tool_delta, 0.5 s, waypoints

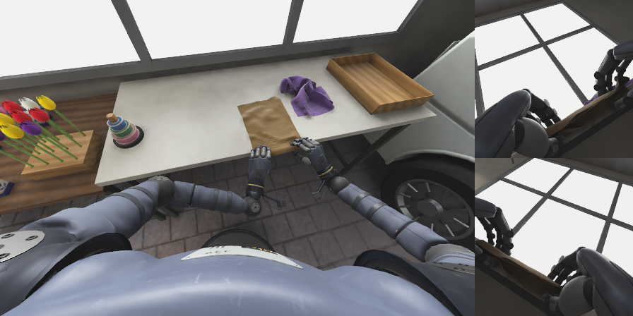R 236 539 389, -60 34 73, -22 -94 26, 20, tips 15 30 125, 21 66 125, 4 64 126, -13 62 122, -28 57 109. L 115 538 362, 21 34 92, -8 94 -33, 17, tips 16 -30 125, 21 -63 126, 4 -62 126, -13 -62 122, -28 -59 109. Base. Head 3 58. Camera 536, 0 85 53, 100 0 0

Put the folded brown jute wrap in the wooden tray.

R500504498500500500482t500510500i500492500m500489499r500490500l500493500 L499497499500500500483t499490500i500512500m500511499r500511500l500510500 B500500500
